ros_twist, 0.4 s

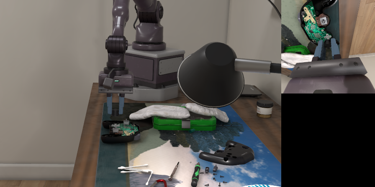R 430 254 73, 1 0 -100, 70 -71 0, 20. Camera 1336 1158 437, -72 -65 -24, -67 74 3

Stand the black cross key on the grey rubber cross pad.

twist: {linear: {x: 0.001, y: 0.000, z: -0.034}, angular: {x: 0.00, y: 0.02, z: 0.02}}
gripper: {position: 0.016}
